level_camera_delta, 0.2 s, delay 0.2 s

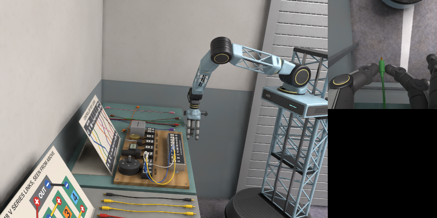R 260 848 2032, 0 100 -2, 1 -2 -100, 10, tips 0 -19 176, 30 99 175, 0 15 178, -30 99 174. Base. Camera 1612, 3 32 95, 100 -8 0

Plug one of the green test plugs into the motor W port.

R500490501500500501511t500492500i500505497m500508500r500507496 B500500500
